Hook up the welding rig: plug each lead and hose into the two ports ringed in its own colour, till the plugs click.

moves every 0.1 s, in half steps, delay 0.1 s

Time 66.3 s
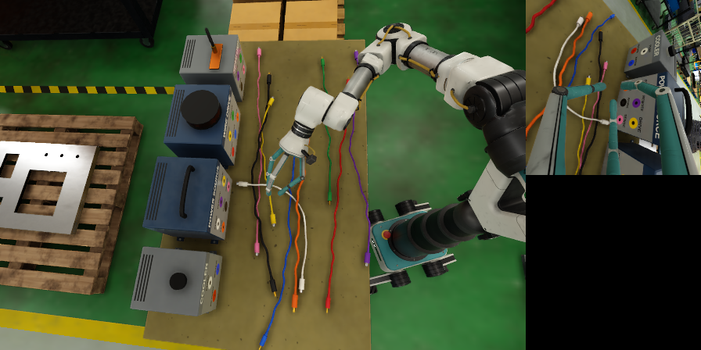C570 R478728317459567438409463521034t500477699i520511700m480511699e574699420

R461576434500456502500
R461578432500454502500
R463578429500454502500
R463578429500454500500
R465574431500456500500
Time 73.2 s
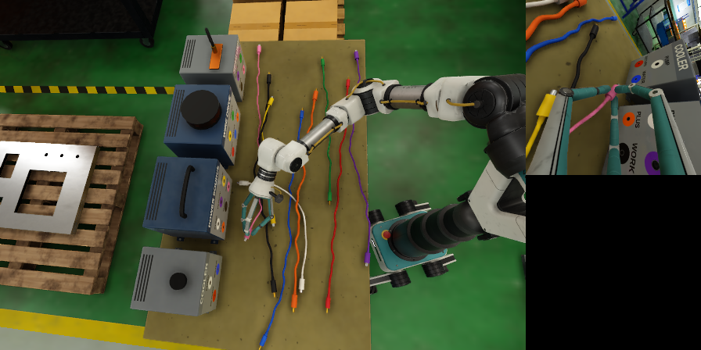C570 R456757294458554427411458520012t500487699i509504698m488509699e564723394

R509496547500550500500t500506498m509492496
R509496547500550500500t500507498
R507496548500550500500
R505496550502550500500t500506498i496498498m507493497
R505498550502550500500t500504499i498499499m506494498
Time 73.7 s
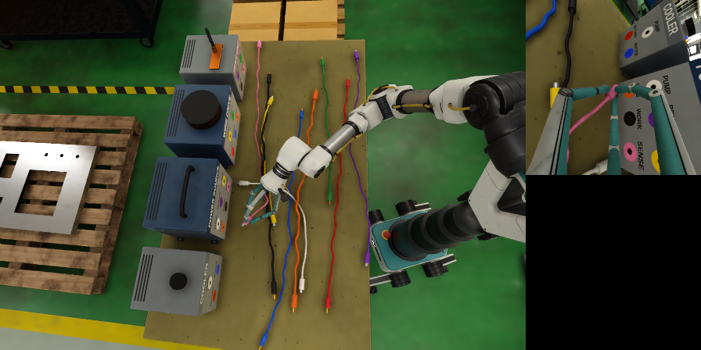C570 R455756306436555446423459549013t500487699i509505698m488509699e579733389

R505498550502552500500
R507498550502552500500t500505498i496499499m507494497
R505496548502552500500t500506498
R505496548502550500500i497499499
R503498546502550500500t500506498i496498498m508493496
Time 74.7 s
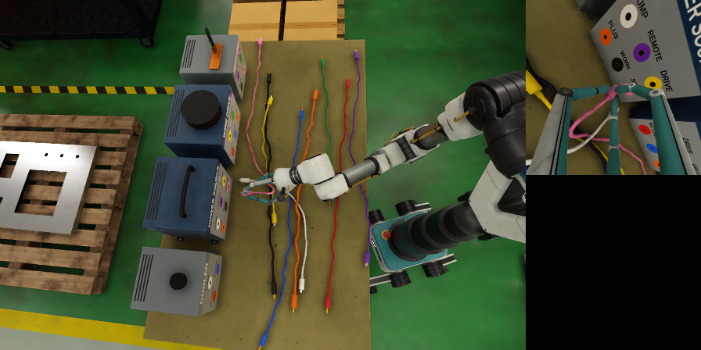C570 R454758329417556499471459587012t500487699i508504698m488509699e595750355

R472518525502524500500
R463516516500514500500
R465510510500508500500t500508498i495497498m509492497
R472506505
R484500502t500507498
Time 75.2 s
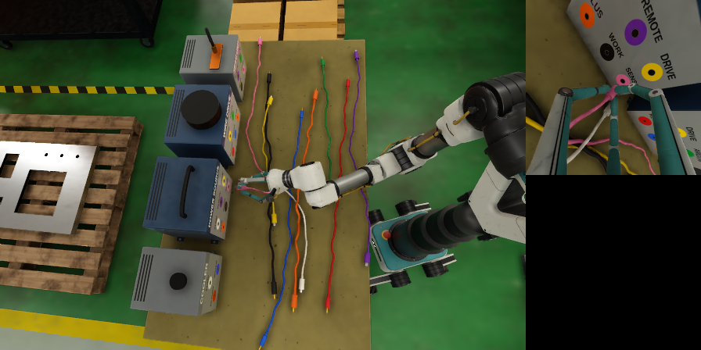C570 R447761332418557507479459589012t500487699i508504698m488509699e590750349

Ri496498498m508493497
Rt500505498i498498499m507494497
Ri499499499m506495497
Rm506495498
Rt500507498i497498499m507494498
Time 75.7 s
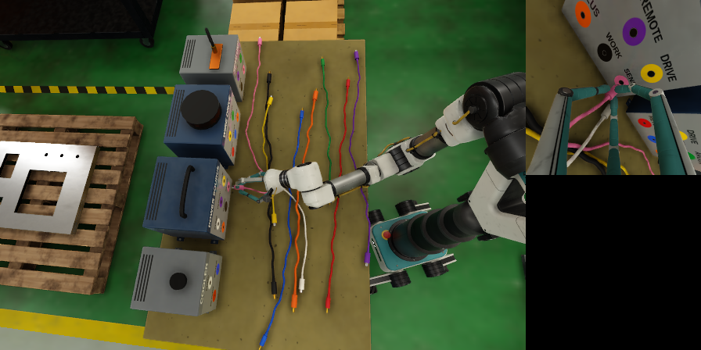C570 R447761332418557507479459589013t500486699i509505698m488509699e589749349

R500498498t500509497i493496497m511492496
R496498498t500510497i492495497m512491495
R490498499t500509497i493496497
R484498500i495497498m510492496
R484498502
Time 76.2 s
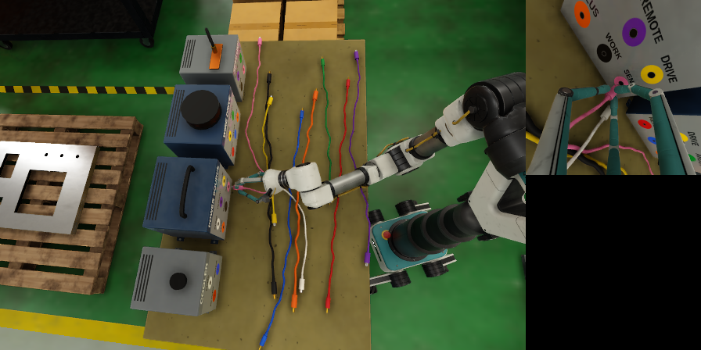C570 R444761332418557507479459589012t500486699i508504697m488509699e588749348

R484498502500498500500
R488498503498494500500
R488498505494490501500
R489496507494490503500i495497498m511492496
R484498506t500511496i493495497m514491494
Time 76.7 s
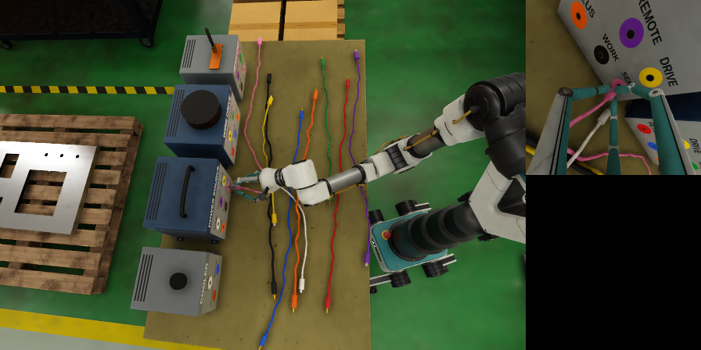C570 R443761333418557502476461589012t500486698i507504697m487508699e586749351

Rt500514495i491494496m517490493
Rt500515495i491494497m519490493
R488500501
hold
hold
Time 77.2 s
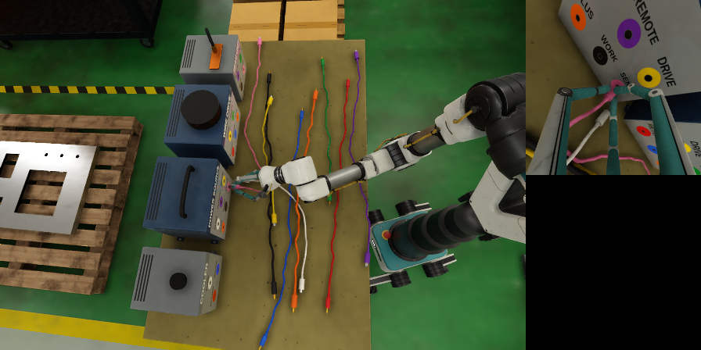C570 R442761333417556501475462589010t500487698i506503696m487507698e585748352

R488502501
R486502501
R484502502
R482502502t500514496i489494496m519489493
hold
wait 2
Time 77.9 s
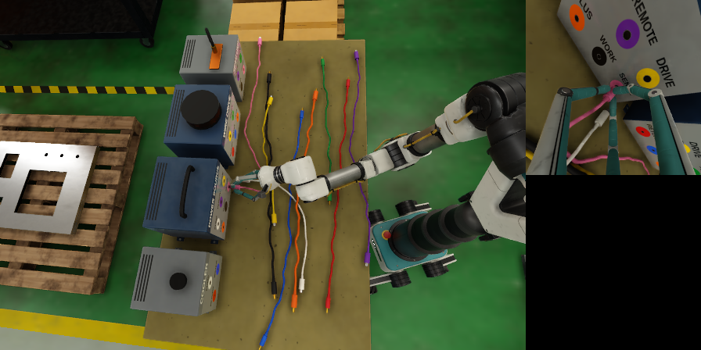C570 R441761333417556501475462589010t500486698i505502695m486506698e585748352

R484504502
R482504502
R480504502
R478504502
R478506502
Re485494508
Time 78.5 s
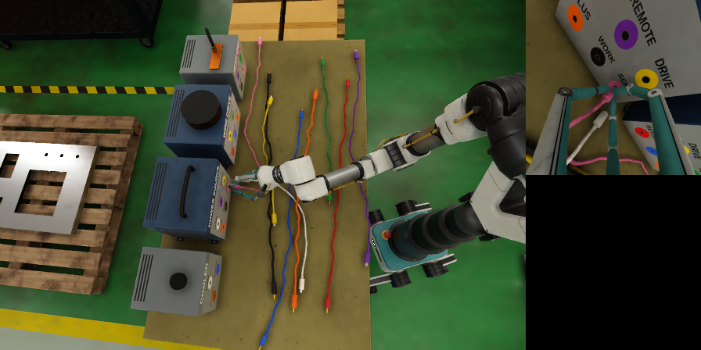C570 R441760333417556501475462589009t500486698i504501694m486506698e584748352

R480506502
hold
hold
hold
R490508501
R496508500t500511497i494498499m515493496
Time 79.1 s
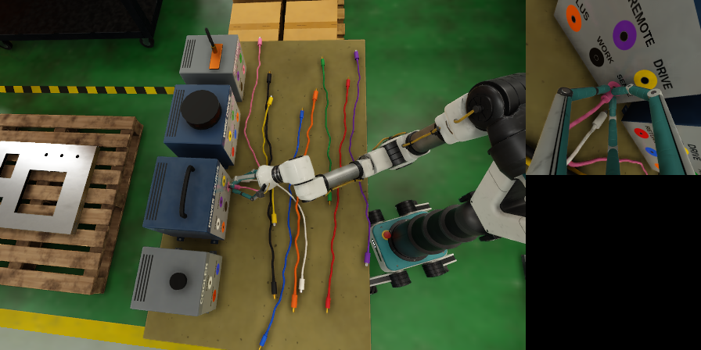C570 R440760333417556501475462589008t500486698i503500694m486506698e583748353

R500508500t500504499i498499500m505497499
R502506498t500499500i500500499m499500500
R500506498t500499500i501501500m499500500
R502506498500500504500t500499500i502501501m499501500
R508506499502500516500t500499500i503502501m499501500
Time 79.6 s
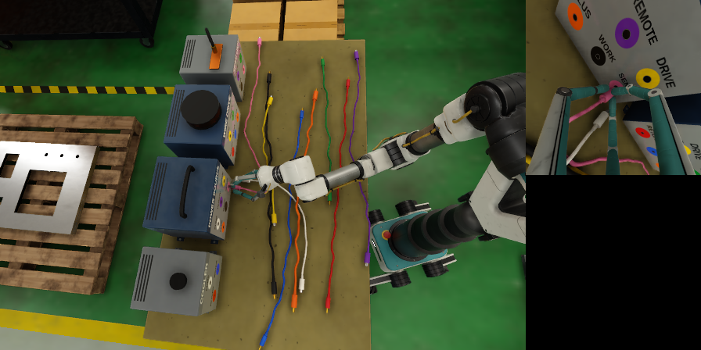C570 R440762333417556501475462589012t500483699i504501694m484507699e585748353

R516508498503500528500t500497499i503502500m498502499
R518512498503502534500
R518510498503502534500
R514508497502500524500t500499501i505503502m500500501
Ri508505504m500501501
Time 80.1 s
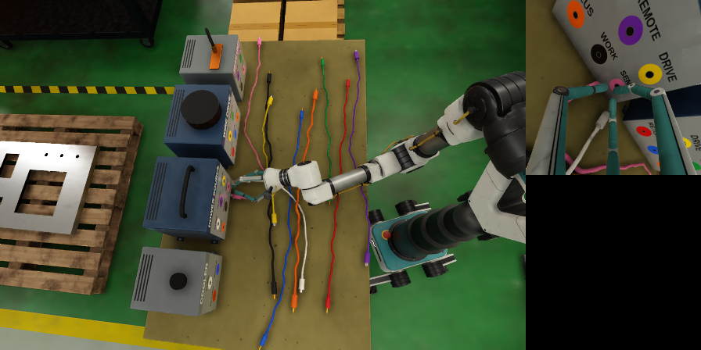C570 R442763334409540502483456588019t500480698i507503694m482509698e596751348

Rt500499501i509506504
Ri507505503
hold
Rt500499500i502502501m499501501
R506494495t500497500i503502500m498502500
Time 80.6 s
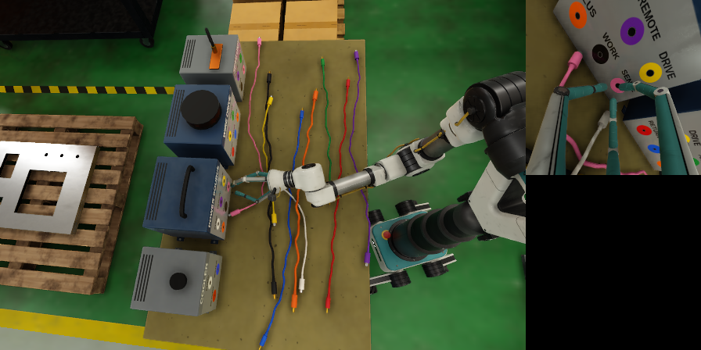C570 R443763333407537502484455588029t500479699i518510699m482510699e598751347

R511486489500500496500i503502500m498502500
R519478472501502492500
R527470453500502484500e485500489
R531468429502502476500e471498469
R529468407501504468500e452494446
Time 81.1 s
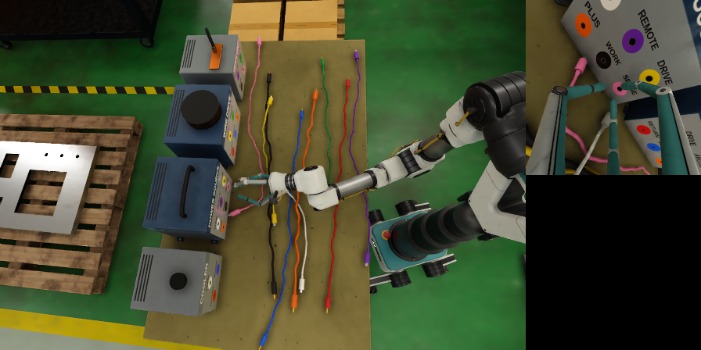C570 R446760327410544503482457588034t500476699i520512699m480512699e596751345

R526472395500504462500
R521476391500504462500
R517480406501504466500
R513486426501502474500
R509490453500502482500
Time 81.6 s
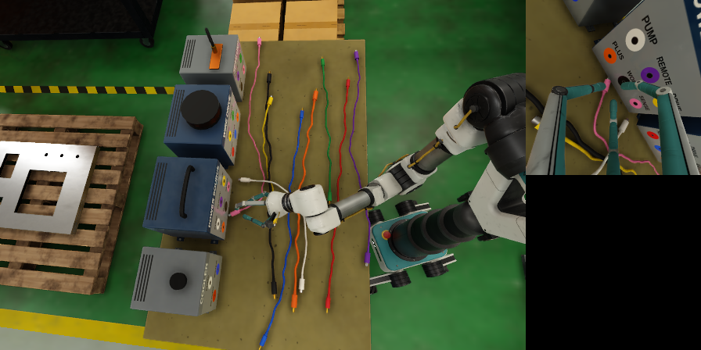C570 R451757308423564506474461589034t500476699i521512699m480512699e585748329

hold
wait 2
R502496500
hold
hold
R498502504500494504500
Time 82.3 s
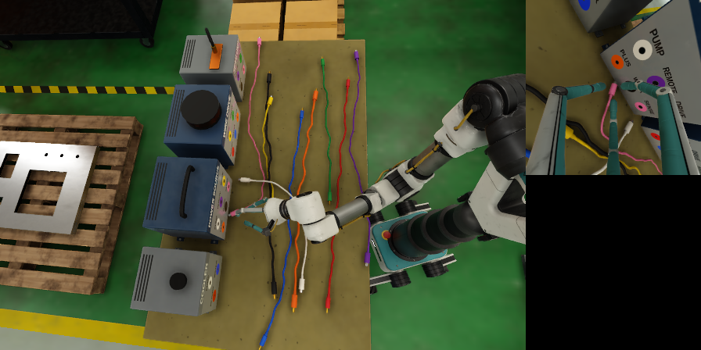C570 R451757305426567506473463589034t500476699i521512699m480512699e583747326

R493506511499486506500
R486514520499474510500e509510573
R479518526497464514500
R473522531498456516500
R473524533496454517500
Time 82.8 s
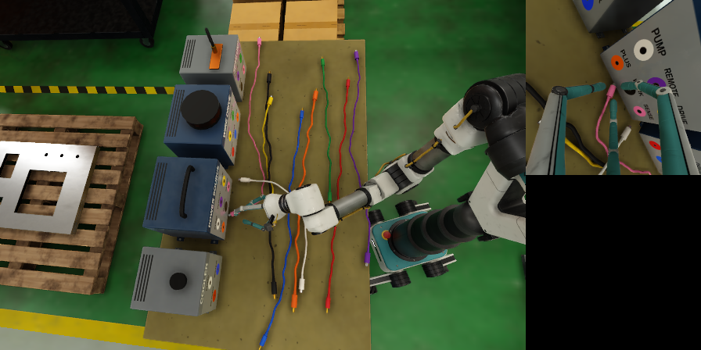C570 R448760308422562492460461583034t500476699i521512699m480512699e585748339

R473524531496454517500
R475524529496458517500
R480526522497468514500
R485530514499480508500
R492532505
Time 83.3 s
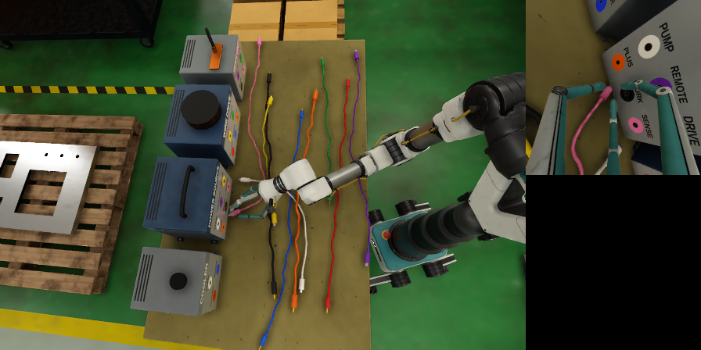C570 R443765312421554471445458572034t500476699i521512699m480512699e585747360

R496532498500494502500t500502500i498499500m502499500
R500526498t500508500i494496500m506496500
R500518498t500501500i498499500m502499500
R502510498t500506498i492495498m508495498
R502506498t500503500i498499500m502499500
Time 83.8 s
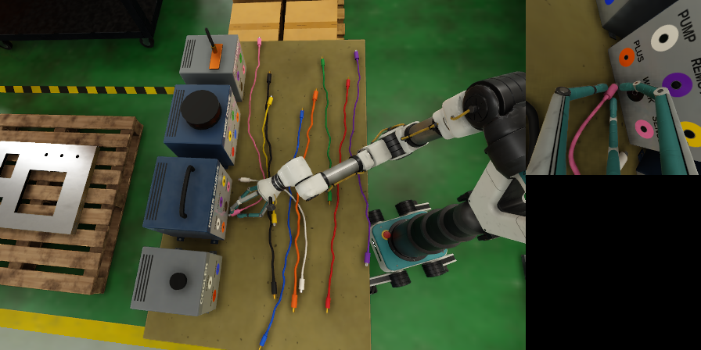C570 R441770312422553468442457570024t500482699i516509699m484509699e585746361

Ri497499501m503498501
Rt500497501i502501501m499500501
Rt500502499i494496498m507494497
Rt500508497i487492495m514490494
R502498500t500512496i483490493m517489492
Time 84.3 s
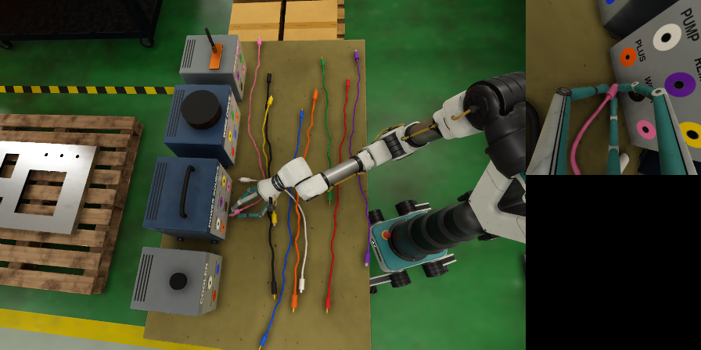C570 R441771312421553467443457570016t500484698i511506698m488508699e585747361

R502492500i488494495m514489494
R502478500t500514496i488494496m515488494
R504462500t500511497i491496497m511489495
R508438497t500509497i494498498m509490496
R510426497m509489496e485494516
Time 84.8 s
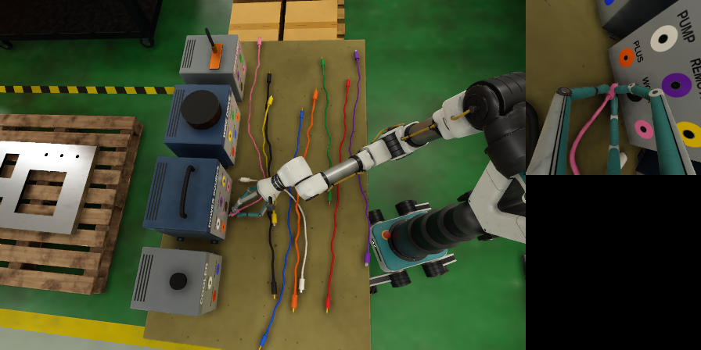C570 R442766312422553468442457570011t500485698i508504697m489508698e584746362

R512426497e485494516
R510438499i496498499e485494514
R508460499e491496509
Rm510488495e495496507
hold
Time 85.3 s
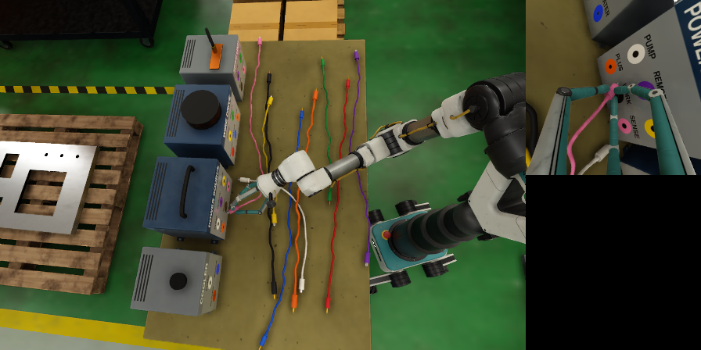C570 R443756312422553468442457570011t500485698i507504697m489508699e582745363

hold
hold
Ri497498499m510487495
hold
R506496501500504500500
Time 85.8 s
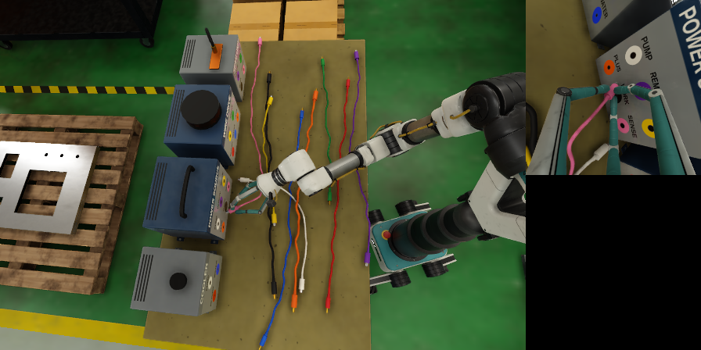C570 R443755312422553468442457570011t500485698i506504697m488507699e582745364

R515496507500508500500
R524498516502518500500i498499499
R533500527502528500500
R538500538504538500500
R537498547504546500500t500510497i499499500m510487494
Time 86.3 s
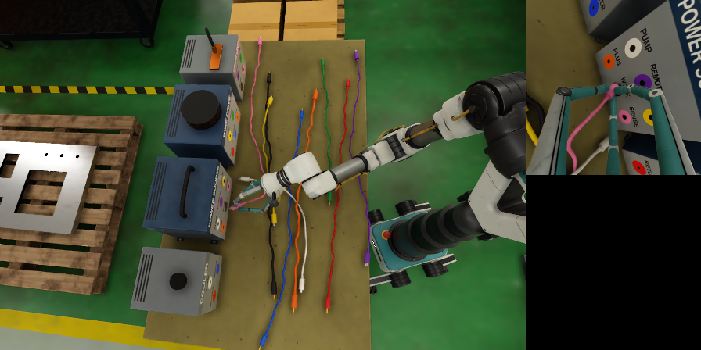C570 R448756318418554481454457578011t500485698i506504697m488507699e588748357

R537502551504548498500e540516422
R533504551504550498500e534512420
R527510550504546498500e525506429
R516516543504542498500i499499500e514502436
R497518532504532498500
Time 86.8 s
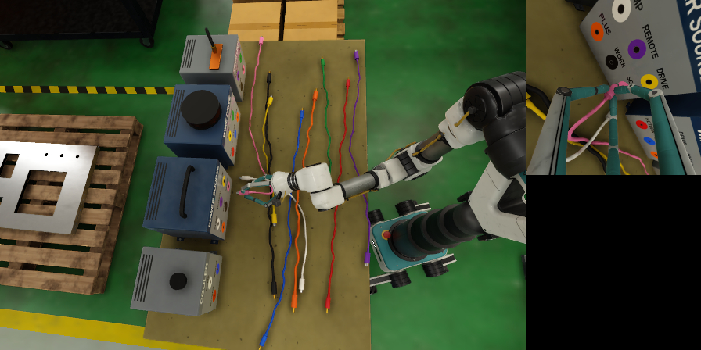C570 R453758330417555509480456587011t500485698i507504697m488507698e595751341

R478518522
R469514513502510500500
R469508509
R478502504
R490500501
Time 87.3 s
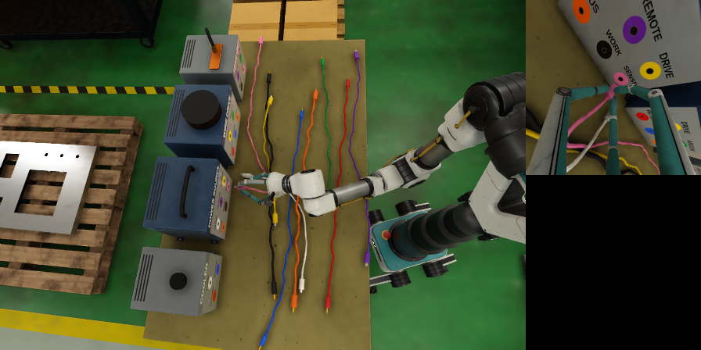C570 R447761333418555515486455588011t500485698i507504697m488507698e591750337

Rt499511497i500499500m511488495
hold
hold
hold
hold
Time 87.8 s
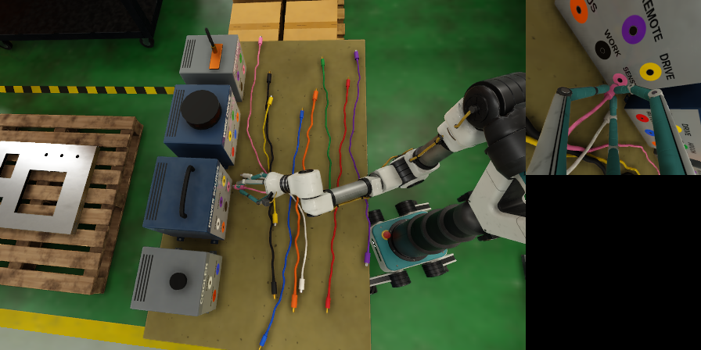C570 R447761333418555515486455588011t500485698i507504697m488507698e591750337

hold
hold
R498496498t499511496i501499500
R494496499498498502500
R488496501498496504500
R486496501498496504500
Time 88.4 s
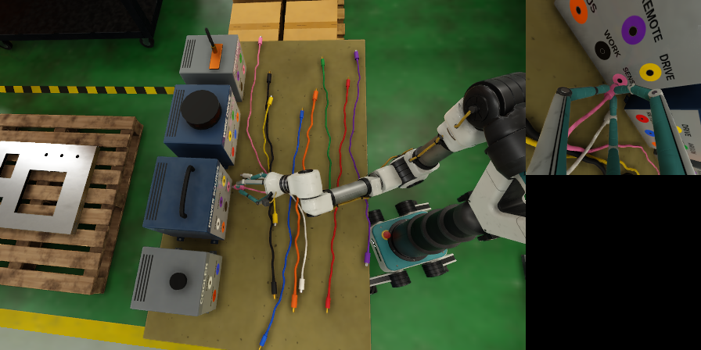C570 R446761333418555514486455588012t500485698i508504698m488507699e590750338

R484496502498496504500
R486496501
R488498501498496504500
R490500503499496506500
R492502505497492508500
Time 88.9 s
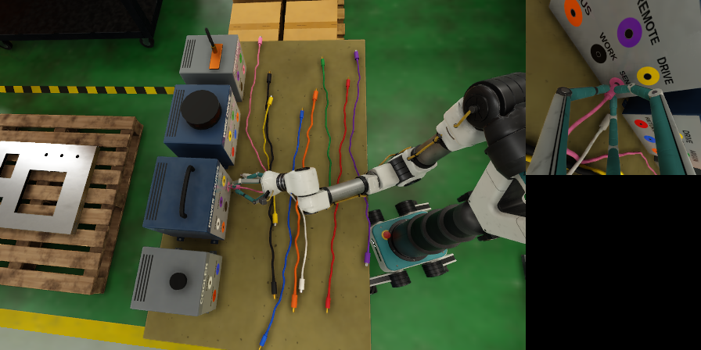C570 R443761333416553511484456588012t500485698i508503697m488507698e589749339

R490502505497492510500t499512496i498499499m514486493
R490502505t499513495i495498498m515485492
R490498503t499515495i494497498m517484491
Rt499514496m516485492
R492496501t499514496i496498499m515485493
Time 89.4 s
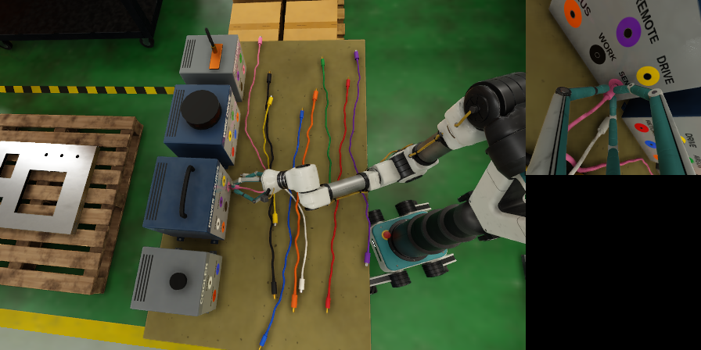C570 R442761333413549508483457589011t500485698i506502697m488506698e590750342

Rt499514496
hold
hold
R498496500
R502496500t499511497i498499500m512490495
R504496500t500504499i499500500m504496499
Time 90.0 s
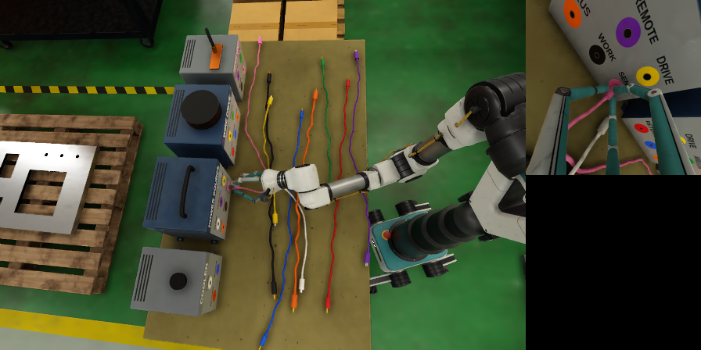C570 R442761333413549508483457589011t500484698i507502697m488505698e590750342

R504498500t500499500i501500500m499500500
R504498500500500502500t500499500i501501500m499500500
R504500500500500504500t500499500i502501500m498501500
R506504499501500510500t500498500i502502500m498501500
R506510499502500516500i502502500m498501500
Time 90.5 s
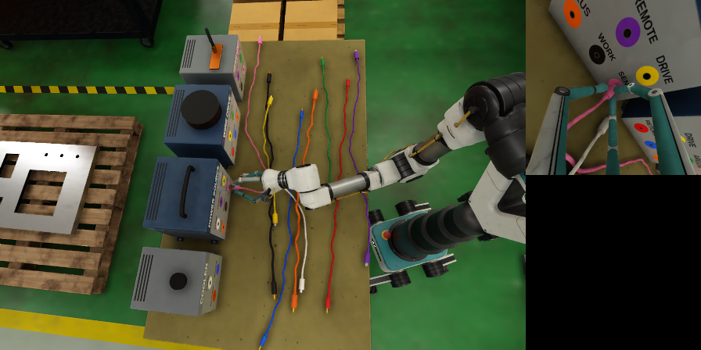C570 R442761334412547508484456589017t500480699i509503697m485507699e592750342

R508512499502500520500t500498500
R508510497502500520500e531506491
Re522504496
Rt500501499
R502500498t500503500i499499499
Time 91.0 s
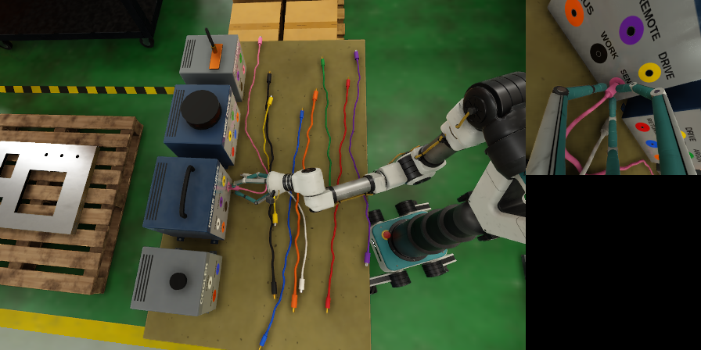C570 R442763333408538508489454588020t500480698i511505698m484507699e597751340

hold
Rt500502500
Ri498498499
Rt500499501i503503502m503500501
R504498498t500498501
R504498496i503503502m504500501
R502498496t500501500m500501500
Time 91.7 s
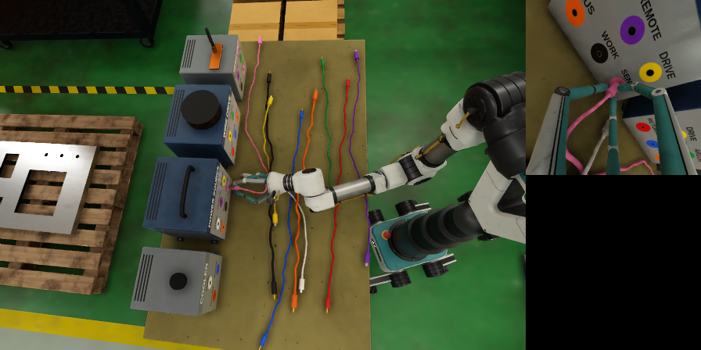C570 R443763333408538508489454588021t500480699i515508699m487507700e598751340

Rt500510497i489494496m511494496
Rt500502500i498499500m502499500
Ri501501501m499501501
R502496500t500507498i490494497m509495497
R500494500t500517494i479488491m521488490
R498492502
